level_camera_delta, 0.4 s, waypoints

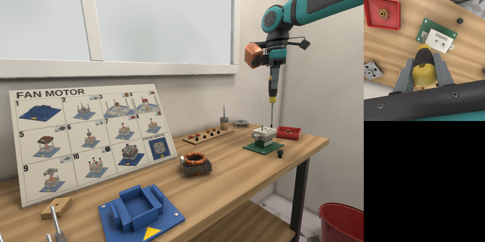R 347 26 642, 0 100 1, -33 1 -95, 31. Camera 262, -1 22 97, 100 5 0

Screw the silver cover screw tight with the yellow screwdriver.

R501500496499390500490
